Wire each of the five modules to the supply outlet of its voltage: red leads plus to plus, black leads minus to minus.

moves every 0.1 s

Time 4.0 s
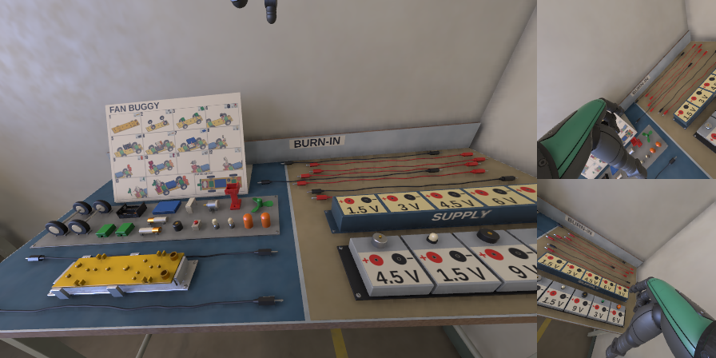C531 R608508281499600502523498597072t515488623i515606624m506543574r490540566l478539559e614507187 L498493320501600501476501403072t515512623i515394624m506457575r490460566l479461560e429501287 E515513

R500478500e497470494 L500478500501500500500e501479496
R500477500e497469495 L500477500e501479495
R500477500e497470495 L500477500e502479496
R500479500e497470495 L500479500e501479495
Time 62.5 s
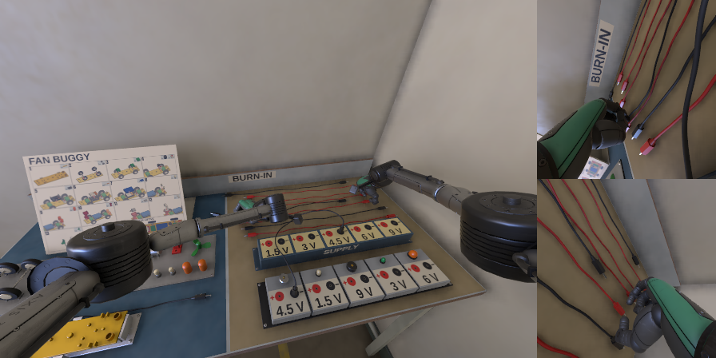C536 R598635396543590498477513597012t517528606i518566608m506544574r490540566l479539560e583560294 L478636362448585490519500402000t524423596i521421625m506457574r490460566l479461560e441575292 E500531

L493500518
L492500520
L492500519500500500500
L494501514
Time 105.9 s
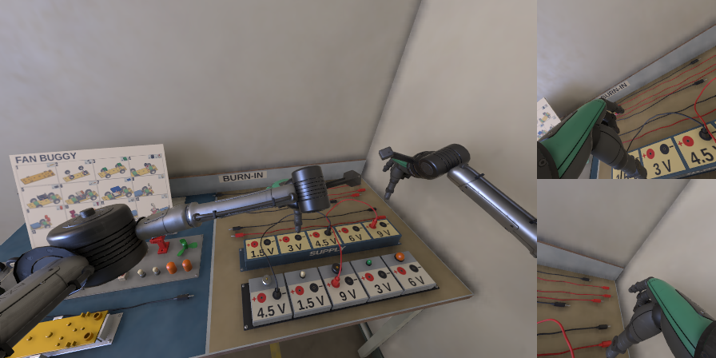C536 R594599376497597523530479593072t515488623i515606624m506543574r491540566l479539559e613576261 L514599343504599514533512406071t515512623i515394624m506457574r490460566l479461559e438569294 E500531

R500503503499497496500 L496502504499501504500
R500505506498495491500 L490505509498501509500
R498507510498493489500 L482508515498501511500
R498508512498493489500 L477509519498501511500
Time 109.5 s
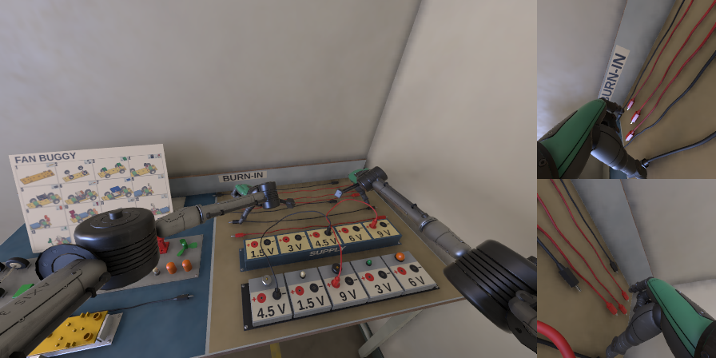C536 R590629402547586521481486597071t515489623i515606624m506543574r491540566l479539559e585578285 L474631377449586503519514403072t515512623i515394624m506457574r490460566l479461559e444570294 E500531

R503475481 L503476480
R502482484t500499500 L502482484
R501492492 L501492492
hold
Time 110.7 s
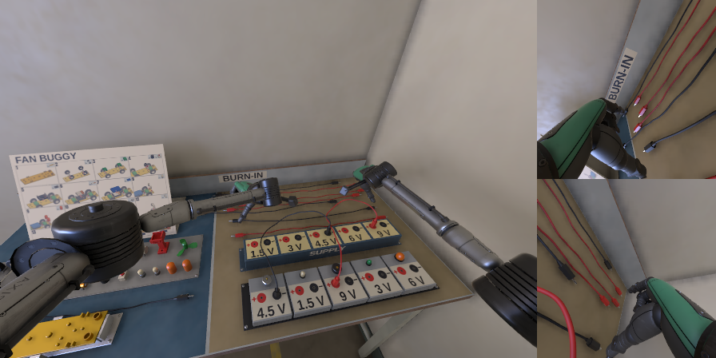C536 R591623397547586521481487597070t515489623i515604624m506543574r491540566l479539559e593579281 L475625372449586502519514403069t515510624i515395624m506457574r490460566l479461559e438567295 E500531

R502482498497501501500t500514501i500489501 L498481499497500498500t500486498i500511501
R503481497496501501500i500489497e505489503 L497478498497500498500t500490494i500509499
R504476495495501501500i499489491 L497474497496501498500t500491488
R505472492495502501500i500488484 L496469496495500497500t501489485i500508490
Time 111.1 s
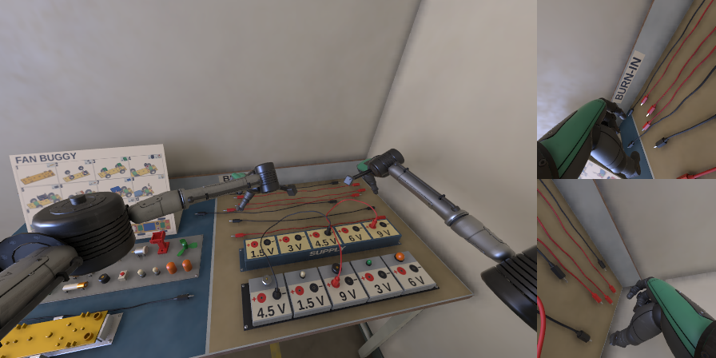C536 R593614395546588515483492598044t515504626i515584619m506543574r491540566l479539559e595575282 L474615371452587498518508402041t515490616i515411625m506457574r490460566l479461559e435563296 E500531

R509476486492502502500t500500497i501489486 L493473494493500495500t501490488i501512482
R513487482489503503500t500505493i502490492 L491485491490501494500t501487494i501510485
R513512483488503503500t500511485i501490498 L491511491490501495500i502509492
R510533487490503502500t500510484i500494499 L493534493491500496500t500496499i501510498e495510496
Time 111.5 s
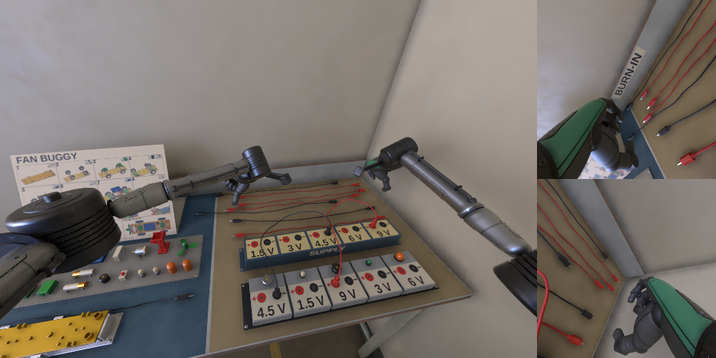C536 R597611389543590502487504599032t516511618i517572608m506543574r491540566l479539559e598572282 L471611369458590489517496402021t517477607i516424608m506457574r490460566l479461559e429561296 E500531

R506543492493502501500t501509489i501495500 L496544496493500497500t501497500i501505500
R504539495495501501500t501509495i500496500 L497539498496500497500t501498500i501505500
R502532497497501501500t501510499i500497500 L498532498497501498500t500501500i500504500
R501525497498501501500t500502499i501497499m500500499 L498526498t500499499
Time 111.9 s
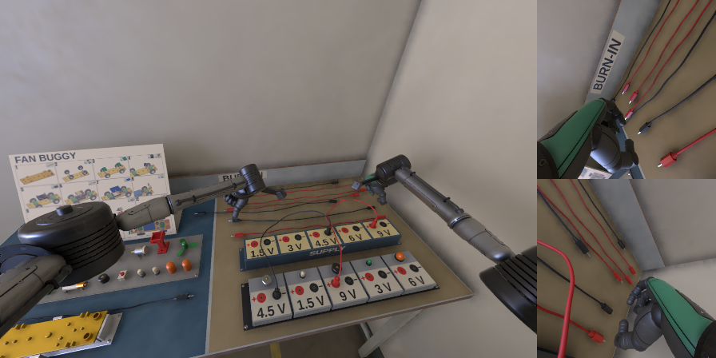C536 R599628386542591494489512599015t517524607i517566608m506543574r491540566l479539559e595575281 L470628367461590482516487402015t517475607i517433608m506457574r490460566l479461559e430567294 E500531

R500520498t500508497i502489495m500500497r499500498l500501498 L500520499499500499500i499500500
R500516499t500501500i499500500m500501500r499500500l500500501 L500516500t500496498i501504498m500500499r500500499l500500499
R500510500t501502501i499504502m500500501r500500501l500500501 L500510500t500499500i500501500m500500501r500499500l500501500
R500504500 L500505499t500498500i500503500m500499500l500500499
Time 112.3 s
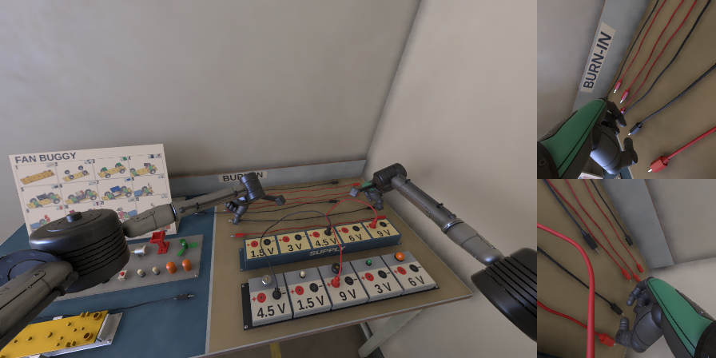C536 R599634386541591493489513599012t517527606i517565608m506544574r490540566l478539560e593577282 L470634366462590481517487402011t517472606i518435607m506457574r490460566l479461559e432570293 E500531

Lt500500501i499498501m500500501r500500501l500500501
hold
hold
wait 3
L499499501
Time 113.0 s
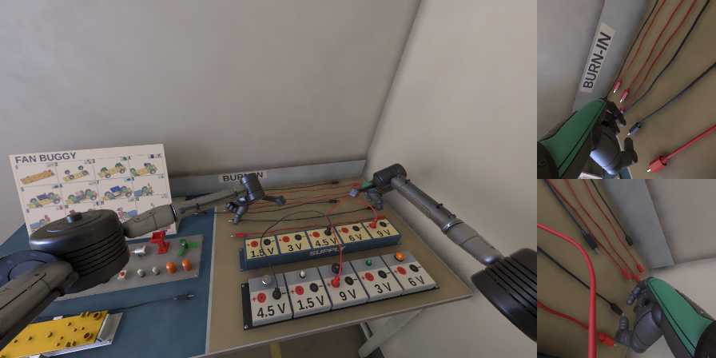C536 R599634386542591493489513599012t518527607i517566608m506543574r490540566l478539560e593577282 L470634366462591481517487402012t517472606i517434608m506457575r490460566l479461560e432570293 E500531

hold
hold
hold
R500505500504500500500 L500503502504500501500
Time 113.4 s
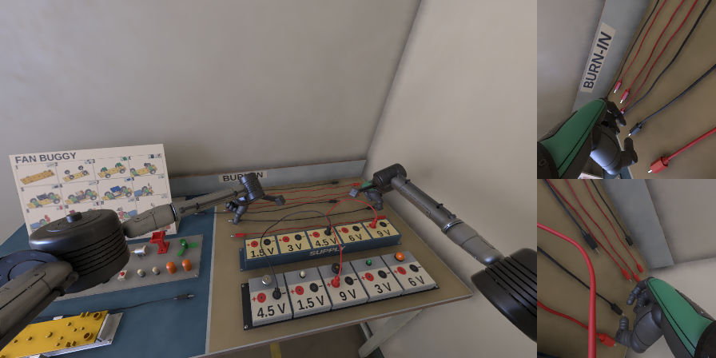C536 R599634386542591493489513599012t518527607i517566608m506544574r490540566l478539560e593577282 L469634367462591481517487402012t517472606i517434608m506457575r490460566l479461560e432570293 E500531

R500510501508500501500 L499507504509500501500
R500513500509500501500 L499511502510500501500
R501511502508500501500 L499511499508500501500
R499508506505500500500 L500508496
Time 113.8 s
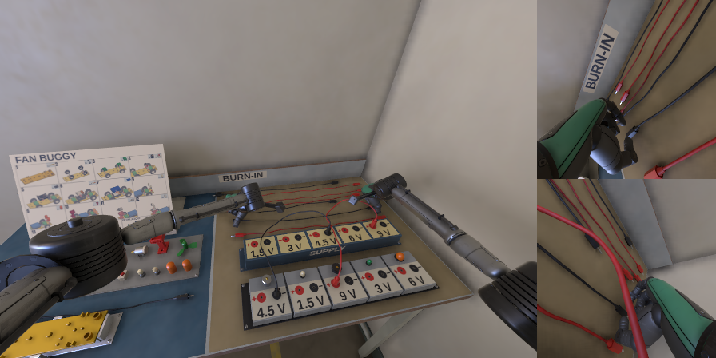C536 R599638386541591502489503599012t518527607i517566608m506543574r490540566l478539560e595581278 L469637368460591491517497401012t517472606i517434608m506457575r490460566l479461560e430572292 E500531

R499504512 L500504495
R498501514498500500500 L500502496498500500500
R499501511495500500500 L500502498495500499500
R499501505492500499500 L500501501492500499500e507495504
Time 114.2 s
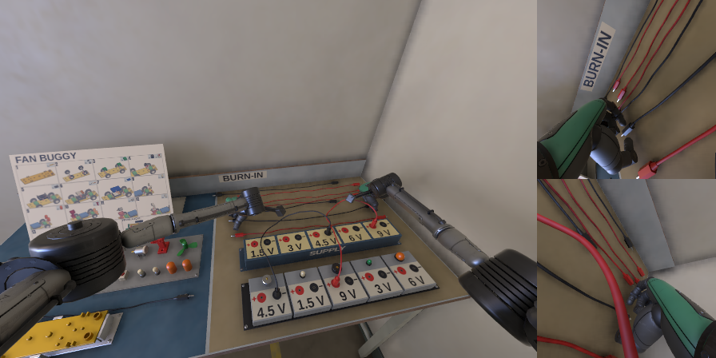C536 R598640391540592501489503599012t518527607i517566608m506543574r490540566l478539560e589579284 L469639366460591490517497401012t517472606i517434608m506457575r490460566l479461560e430573291 E500531

R500501499490500499500 L500500504490500498500
R499502497493500499500 L501501504493500499500
R499502498 L502502502
R498502499
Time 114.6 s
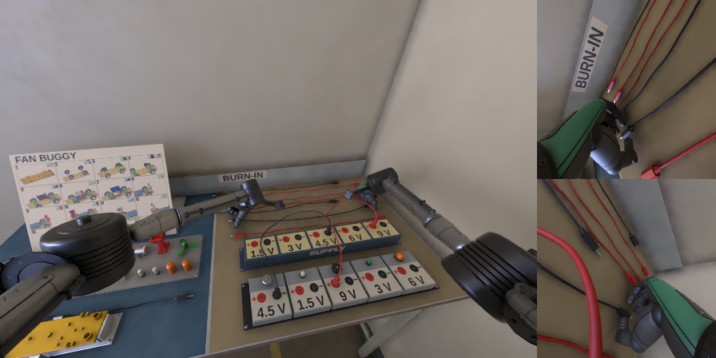C536 R598640391542591493489513599013t518527607i517567608m506543574r490540566l478539560e584576288 L470640367462591482517487402012t517472606i517434608m506457575r490460566l479461560e434571293 E500531

Ri500499500 L501501499500500500500
Li500501500
L500501500
R499502499t500503500i501497500 Lt500497500i500503500
Rt500505500i501495500 Lt500495500i500505500
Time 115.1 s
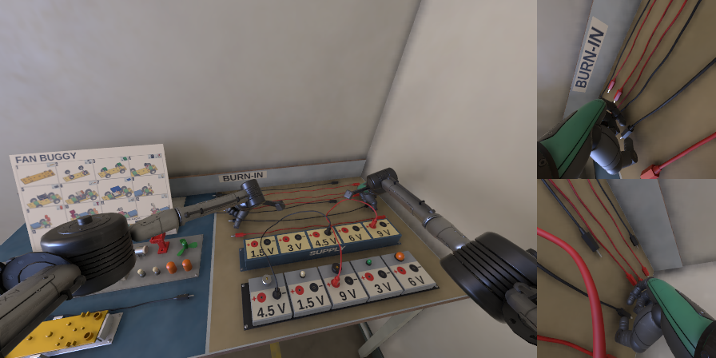C536 R598640391542591493489512599012t518528607i517566608m506543574r490540566l478539560e584576288 L470640368462591482517487402011t517471606i517434608m506457575r490460566l479461560e434572293 E500531

Ri501495500
Ri501495500 Li500505500
Rt500502500i500495500 L500500499i500505500
Rt500497500i500495500 Lt500499500i500505500
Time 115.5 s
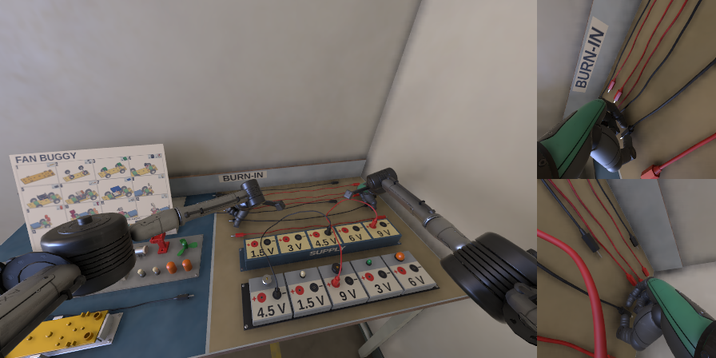C536 R598640391542591493489512599005t517532607i518561608m506543574r490540566l478539560e584576288 L470640367462591482517487402004t517467606i518439608m506457575r490460566l479461560e434572293 E500531

R500502499499500500500i501495500 Lt501498500i501505500
Ri501494500 Lt501497500i501505500
Ri501494500 Lt500499500i500501500
Rt500499500i501494500 Lt500499498i500503498m500500499r500500499l500500499
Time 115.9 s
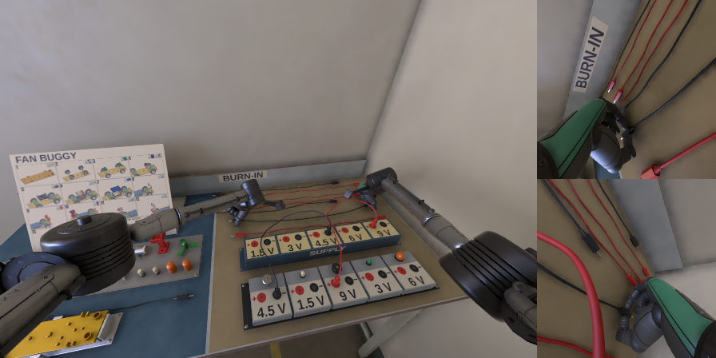C536 R598640391542591493489513599005t517529607i519556609m506543574r490540566l478539560e584576288 L470640367462591482517487402001t518466607i518442609m506457575r490460566l479461560e434571293 E500531

R501502498t500501499i500499499 Lt500496497i501506496m500500497r500500497l501500497
Rt500504499i500497498m500500499r500500499l500500499 Li501505497
Rt501508498i501495497m500500497r500500497l501500497 Lt500498499i500503499m500500497r500500497l501499497
Rt501509497i502492496 Lm500500497r500500497l500500497
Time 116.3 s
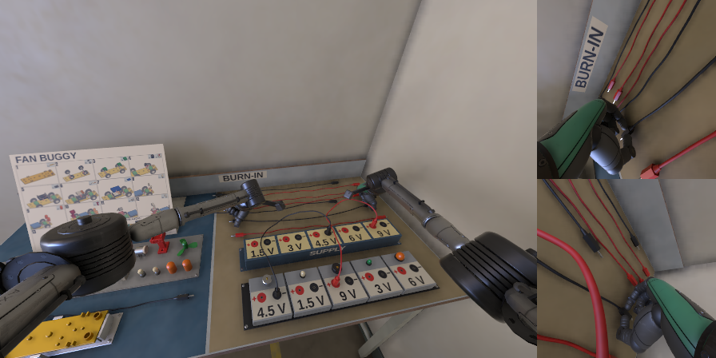C536 R598640391542591493489513599003t518531607i519555608m506543573r490540565l479539558e584576288 L470640367462591482517487402001t518466606i518442608m506457571r490460563l479461557e434572293 E500531

Rm500500497r500500497l501501497 Lm500500497r500500497l500500498
Rm500500497r500500497 Lm500500497r500500497l500500498
R500502500t500506496i500492495m500500497r500500497l500500498
Rm500500497r500500497l500500498 Lm500500497r500499498l500499499
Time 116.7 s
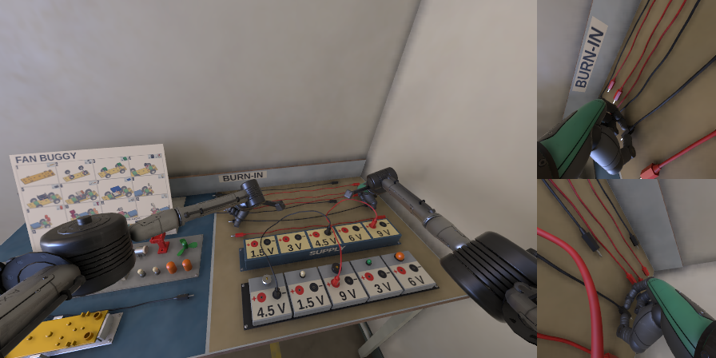C536 R598640391542591493489513599001t518533607i521555608m506543569r490540561l479540555e584576288 L470640367462591482517487402001t518466606i518442608m507457568r490460560l479461554e434572293 E500531

R499501499500500499500 L500500501500500501500
R499501499501499493500m500500497r500501497l500501498 L501500501499501507500
R499502500502498486500 L501500501499502513500m500499499r499499499l500499499
R498502500504498482500m500500497l500501498 L502500500499502517500i501503498
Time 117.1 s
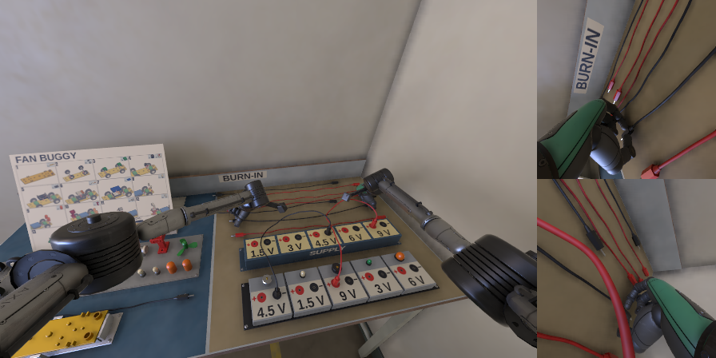C536 R598640391550586494489513599001t518533607i520555608m506544565r490541558l479541553e584577287 L470640367454587481517487402002t517466606i518442608m507456565r490459558l478459553e438571294 E500531

R498503499505498482500m500501498r499501498 L502500500501502518500r500499499
R498503499506498482500 L502500501502501518500
R499504499507498482500e499505497 L502501501503501518500
R498504499508499482500e497506497 L502501500504501518500
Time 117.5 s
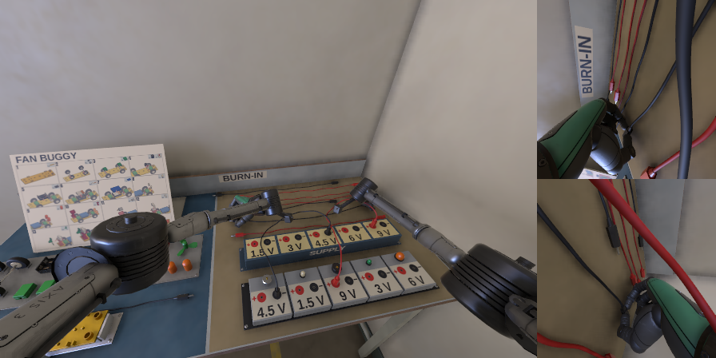C536 R598639391570572503489506599002t518533607i520555608m506544563r490542556l478541551e585580285 L469640368433573483517493402002t517466606i519442608m507456565r490458558l478459553e450572294 E500531

R499503499508499483500 L502500500505501517500
R498503500506499489500 L502501500503501511500t501497498i500504498m500500499
Lt501496498r499499499l500500499
R500502500500500499500 Lt501495497i501505497m500499499
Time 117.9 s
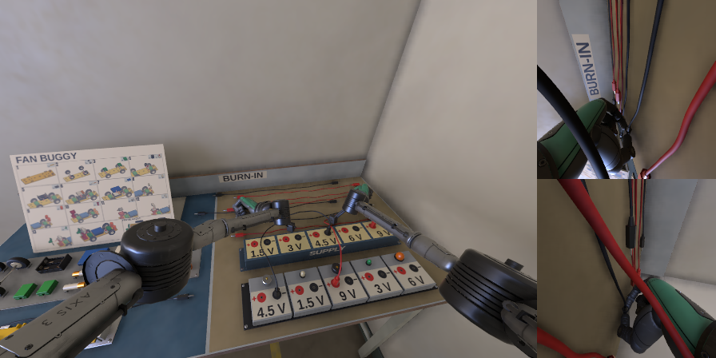C536 R598639391580559509489499599001t517533607i520555608m506544563r490542556l478541551e583582284 L469639368422562487517500401002t517466606i518443608m507456564r490458557l478459552e459574292 E500531

L500500501500500500500t501494497i501506497m500499499r500499499l500499499
hold
Lr500500499
R500502500
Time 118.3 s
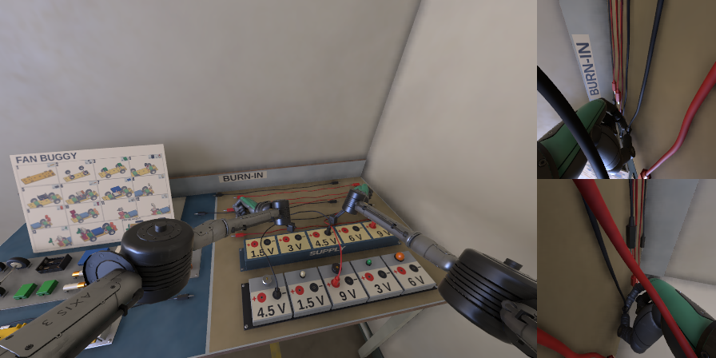C536 R598639391580559509489500599001t517533607i520556608m506544563r490542556l478541551e583582285 L469639368422562487517500401002t517466606i518443608m507455563r490457556l478458551e459574292 E500531

Ri500490494r500501500 Lt501497498i501504498
R500501500t502512493i502485490m500500501r500501501 L500499500t501494497i501506497
R500499500t503519487i505478484 L501498500t502491495i502509495
R499496499t503520487r500501500 L501495500
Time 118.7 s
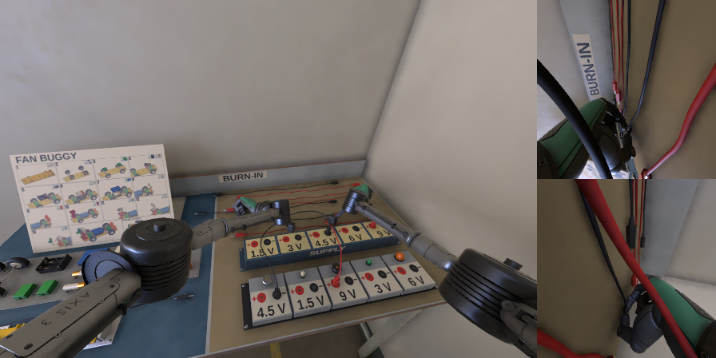C536 R598639391580559509489500599001t518533607i519555608m506544564r490543557l478541551e583582284 L470639368422562487517500401002t518466606i519443608m507455563r490457556l478458551e459574292 E500531

R498492499t502519488i505479485m500501499r500501499 L502491500t501489495i502510495
R498487500t501515491i504482489m500501498r500501498l500501499 L502487500
R497484500t500511494i503486492m500501498 L502485500
R498487499t499510494i503487492 L502488500
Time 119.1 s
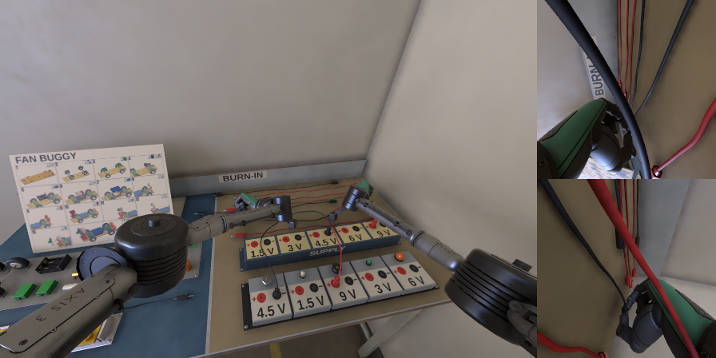C536 R597635391580559509489500599002t519533607i519555609m506545562r490544556l478542551e586581284 L470635368422562487517500401002t518466606i519443608m507455563r490457556l478458551e457572293 E500531

R498493499 L501493500
R500498500
hold
hold
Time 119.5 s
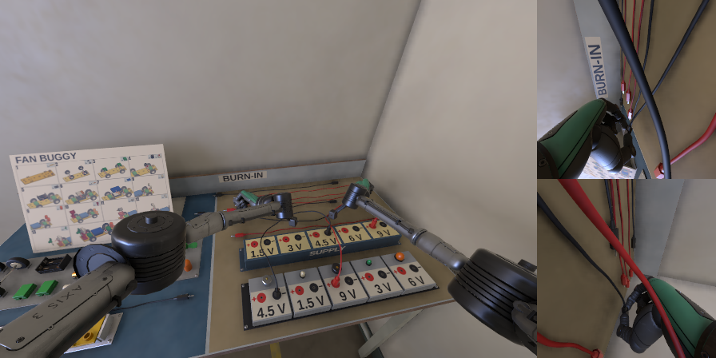C536 R597633391580559509489500599002t519533607i518555609m506546562r490544555l478542550e586581284 L471633368422562487517500401002t518466606i519443608m507455563r490457556l478458551e456571293 E500531

hold
hold
R498496499 L502496500
R496492499 L504492500
R495487499 L506487500500500499500
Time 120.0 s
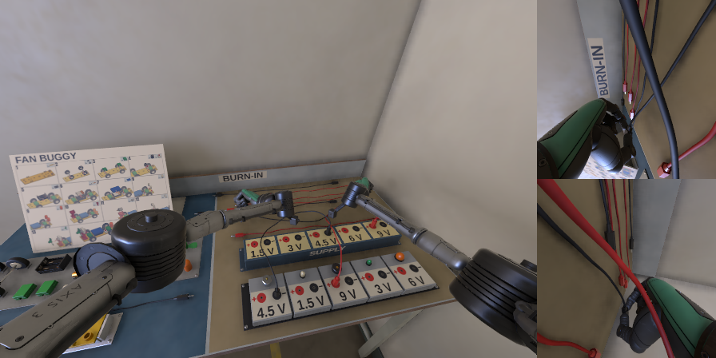C536 R596631390580559509489500599002t519533607i518555609m506546562r490544555l478542550e587580283 L472631368422562487517500401002t518466606i519443608m507455563r490457556l478458551e456570294 E500531

R494484498500500502500 L507484500500500498500
R490478496498499506500 L509479501500500494500
R486473493497498510500 L512474502500501489500
R483468490496498514500t499511493i503486491m500499501 L514470502501502485500
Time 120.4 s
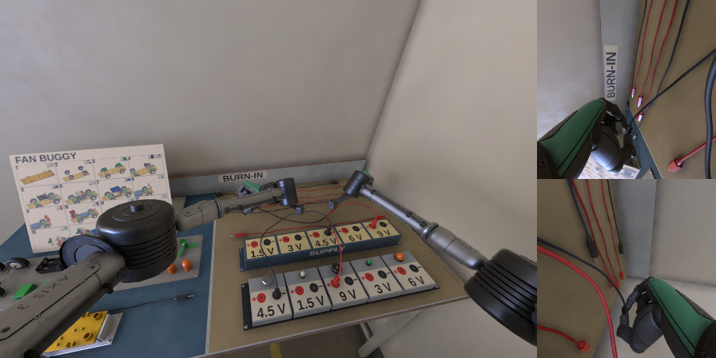C536 R591622388574567509487502599002t519533607i518555609m506546562r490544555l478542550e591579282 L476622369430570488516498401002t518466606i519443608m507455563r490457556l478458551e453567295 E500531

R480466486496498517500t500514491i504484488 L516467502501502482500
R479465483495498518500t500516490i504482487e519489493 L517466502500502481500
R478466480495497518500t501518488i505480485e518489493 L517466502500501481500
R477466479495497518500t501520487i505478483e515490493 L518467502500501481500
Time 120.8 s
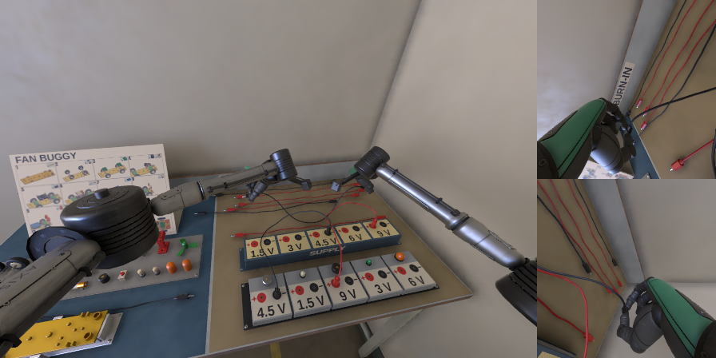C536 R582609381555583506482504598002t518533607i519555609m506545563r490544555l478542550e599575279 L484609370450586490512496401002t518466606i519443608m507455563r490457556l478458551e444561297 E500531

R476466477495497518500t502522485i506477481 L519466503501502481500
R476465477494498518500t501522485 L520466503501502481500
R476465476494498518500 L519466502500502481500
R476465477495498518500 L519466502500502481500
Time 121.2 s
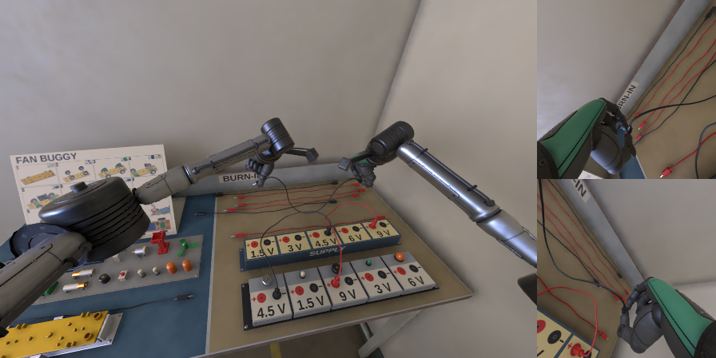C536 R571596371533594502477506597001t518533607i518555609m506545563r490544555l478542550e603572277 L493595371474596493508495400002t518466606i519443608m507455563r490457556l478458551e440558298 E500531

R477467478495498517500 L518468503500502482500
R480471482495498514500 L516472502501501485500
R482475484496498511500 L514476502501501489500
R482477485498499507500 L513477502500501494500
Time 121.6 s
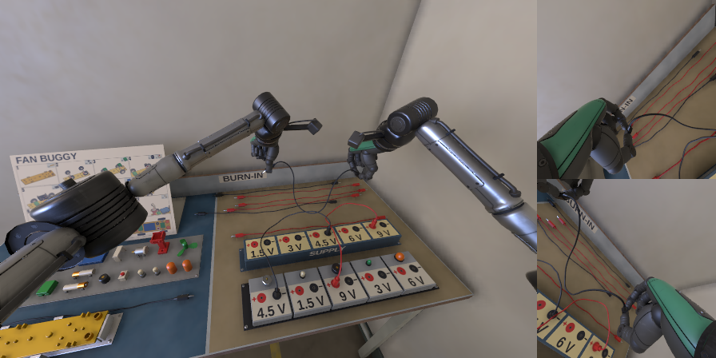C536 R563584363516599497472507596001t518533607i518555609m506545563r490544555l478542550e604571277 L500584372493600494505495400002t518466606i519443608m507455563r490457556l478458551e439556298 E500531

R483477484t501518488i505479484 L513476502
R484477485t500514491i504483487m500501499 L513477501500500499500
R486479487t499510494i503486491 L512480501
R491487492 L508488501
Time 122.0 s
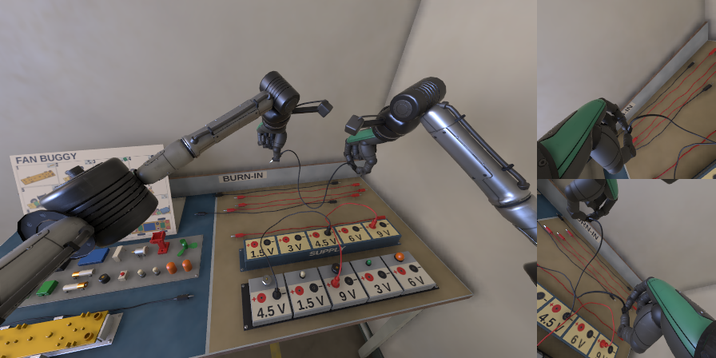C536 R557576358515599497472507596002t517533607i519555610m506546562r490544555l478542550e603569278 L505576373494600494505494400002t518466606i519443608m507455563r490457556l478458551e445551299 E500531

hold
Ri503486490m500500501
hold
hold
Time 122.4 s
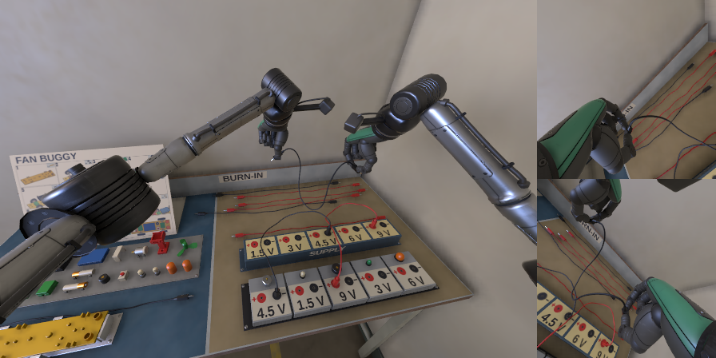C536 R557576357515599497472507596002t516533607i519555610m506546562r490544555l478542550e603569279 L505576373494600494505494400002t518466606i519443608m507455563r490457556l478458551e446551299 E500531

hold
hold
B500500498
B500500489
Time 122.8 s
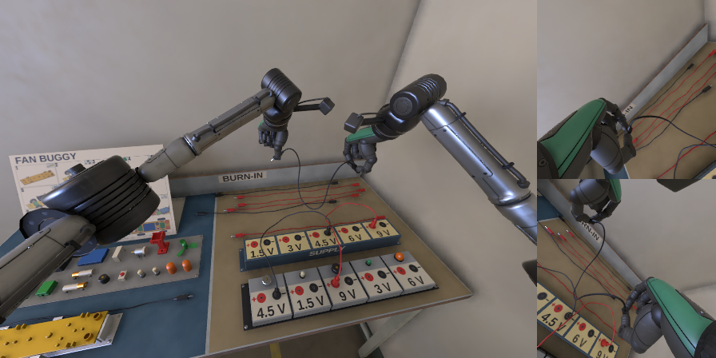C536 R557575357515599497472507596002t516533607i519555610m506546563r490544555l478542550e603569279 L505576373494600494505494400002t518466606i519443608m507455563r490457556l478458551e446551299 E500531

B501499474
L501499499 B502499456
B503499442
B503499432
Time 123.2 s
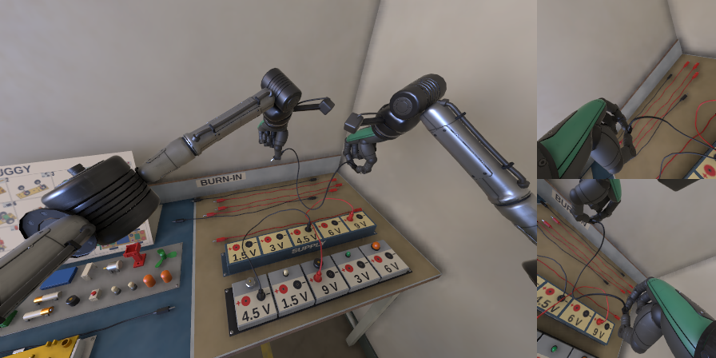C536 R557576357515599497472507596002t516533607i519555610m506546563r490544555l478542550e602569281 L505576373494600494505494400002t518466606i519443608m507455563r490457556l478458551e444551298 E500531

B503499430
B502499433
L499499499 B502499442
B502499455
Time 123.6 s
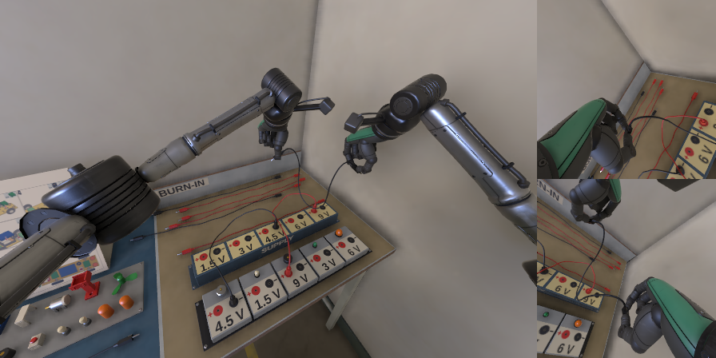C536 R557576357514599497472507596002t516533607i519555610m506546563r490544555l478542550e603569279 L505575373494600494505494400002t518466606i519443608m507455563r490457556l478458551e446551299 E500531

R499499499 B501500472
hold
hold
hold
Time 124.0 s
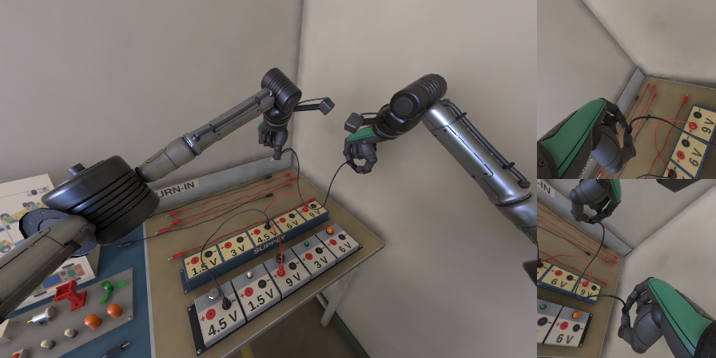C536 R557575357515599497472507596002t516533607i519555610m506546563r490544555l478542550e603569279 L505575373494600494505494400002t518466606i519443608m507455563r490457556l478458551e446551299 E500531

hold
hold
hold
hold
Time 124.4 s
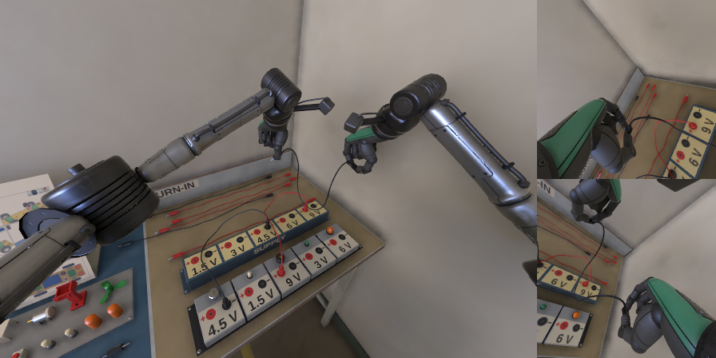C536 R556575357515599497472507596002t516533607i519555610m506546563r490544555l478542550e603569279 L505575373494600494505494400002t518466606i519443608m507455563r490457556l478458551e445551299 E500531

R499499499500500501500 L500500499500500499500
R499500496499499505500 L504501498500501495500
R499502491498498509500 L509502496500501490500
R499503485497498512500 L517503494500501487500
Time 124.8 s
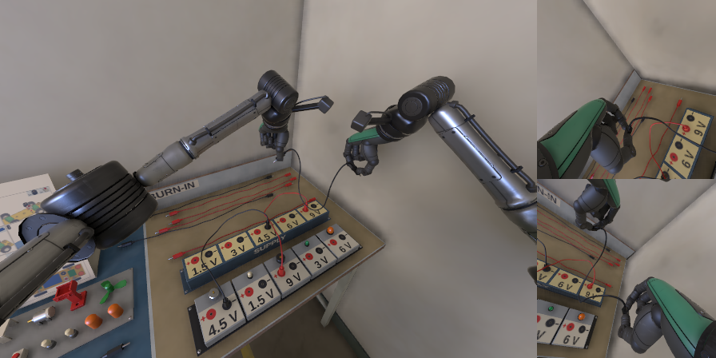C536 R556576355506600495470507595002t516533607i519555610m506546563r490544555l478542550e604570277 L508576372503600494503494400002t518466606i519443608m507455563r490457556l478458551e444553299 E500531

R497504480496498514500 L523504492501501485500
R494504474495498515500 L531505491501502484500
R492505469495498515500 L537505490501502483500
R487505464495497516500t502512493i504484488 L544505490500502482500
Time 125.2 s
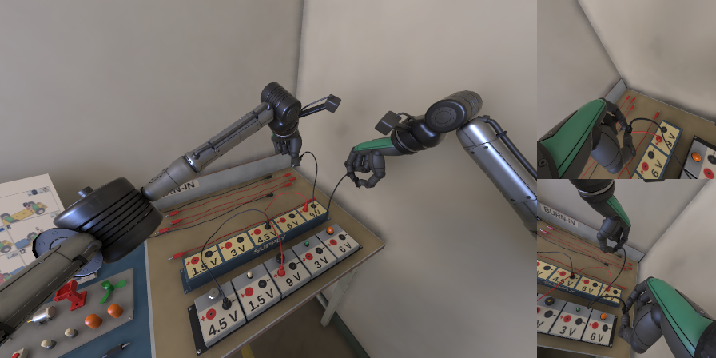C536 R553578345489599489467506594002t516533607i519555610m506546563r490544555l478542550e609574269 L520578369522597495500495400002t518466606i519443608m507455563r490457556l478458551e445559298 E500531

R482507461495497517500t502514491i504482486r500500501 L547506492501502481500
R474512462495497518500t503516490i505480484 L543510497501502481500
R467518466495497517500t503518488i505479482 L535515502501502482500t501487493i502512493e509516495
R461524475495497515500t503521487i505477481 L523520508500502484500t501485491i502514491
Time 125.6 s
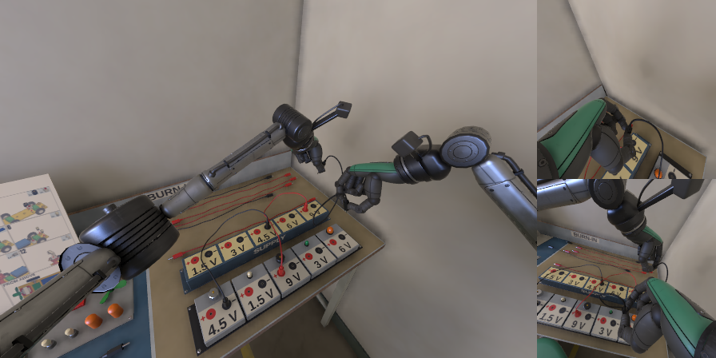C536 R541583329464591481461504592002t517533607i519555609m506546563r490544556l478542550e612581258 L539582369548587495496497400002t518466606i518443608m507455563r490457556l478458551e450566296 E500531

R458528483496498513500t503520487r500500499 L512525512500502486500t502483490i504516490
R459534489497498512500t502516491i504481485m500500499 L504530514501501487500t502480488i504518488
R462538493497498511500t502511494i503485489r500501498l500500499 L500534514501501489500t502478486i504520486
R468543495497499510500r500500499 L498539512501501490500t503477485i505521485
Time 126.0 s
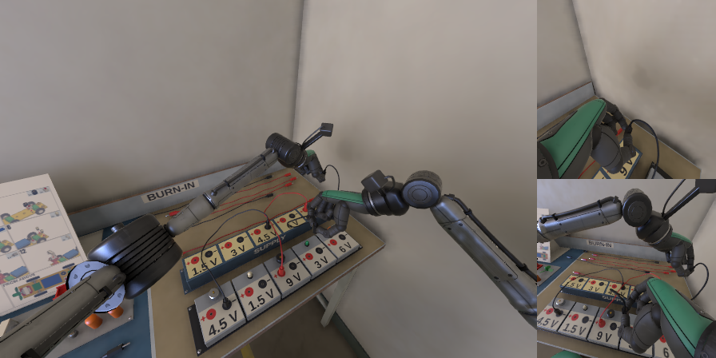C536 R524597324450583475458502591002t517533607i519555609m506546562r490544555l478542550e607591252 L542594374562578495493498400001t518465607i519443608m507455563r490457556l478458551e451573293 E500531

R474546497498499508500t502513492i504483487l500500501 L498542511501501490500t502479486i504519486m500500499
R481545498499499507500t502515491i505481486m500500501r500500501 L497543508500500492500i504520486
R487541499499499505500t502518489i505480484 L498539505500500494500t502481487i504518487
R492535499499500503500t502520487i505478481 L499533503t502479486i504520486
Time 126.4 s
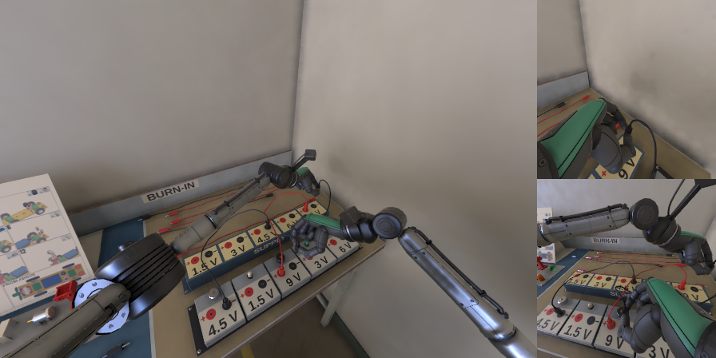C536 R517615323444578472456500590002t517533607i519555609m506546562r490544556l478542551e601598246 L541611377570571494492500400001t518465607i519443608m507455562r490457556l478458551e452580289 E500531

R496528499t503522486i506476480 L499528502t502481487i504518487
R498521499t502518489i505479483 L499521501t501483489i503516489r500499499l500500499e502501499
R499516500t502513492i504483487m500500499r499500499l500500499 L499516500500500500500t501486492i503514492e500499501
R500510500t501509494i503486490 L499510500t500489494i502512494e499498502
